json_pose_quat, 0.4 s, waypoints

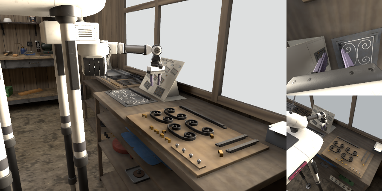R 706 203 121, 0 1 -100, -100 -1 0, 45. Base. Camera -26 -930 434, 47 84 -28, 87 -49 1
{"arm": {"position": [0.706, 0.203, 0.121], "rotation": [0.003, -0.711, 0.703, 0.003], "gripper": 0.045}, "base": [0.000, 0.000, 0.000]}

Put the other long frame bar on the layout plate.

{"arm": {"position": [0.729, 0.057, 0.120], "rotation": [0.003, -0.708, 0.706, 0.003]}}
